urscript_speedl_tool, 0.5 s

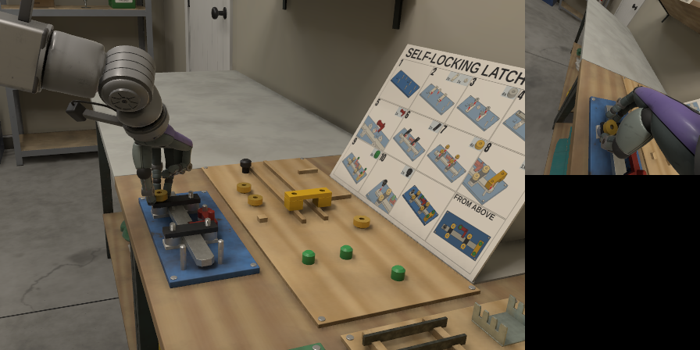R -162 331 793, 0 100 -1, 21 1 98, 29, tips 15 26 122, 24 69 123, 6 70 123, -8 32 78, -18 32 70. Base. Camera 376, 1 35 94, 100 -3 0

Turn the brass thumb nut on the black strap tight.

speedl(in_tool([-0.001, -0.002, -0.001, -0.01, -0.01, -0.38]), a=5)
rq_move(202)
set_thumb([-0.001, 0.013, -0.002])
set_index([-0.001, -0.018, -0.002])
set_middle([0.000, -0.010, -0.001])
set_ring([0.000, 0.000, 0.000])
set_little([0.000, 0.000, 0.000])
set_base([0.000, 0.000, 0.000])
